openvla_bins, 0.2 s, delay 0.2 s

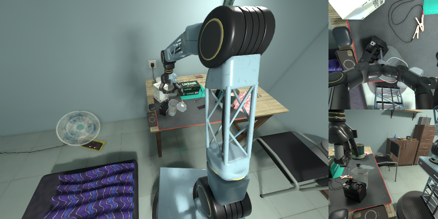R 37 -131 869, 4 69 72, 100 -7 1, 0, tips 0 -13 158, 30 107 170, 0 7 160, -30 107 170. Base. Head 2 48. Camera 1496, 0 -67 -74

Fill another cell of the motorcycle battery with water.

128 127 127 128 128 128 0 128 128 128 128 128 128 128 128 128 128 128 128 128 128 128 128 128
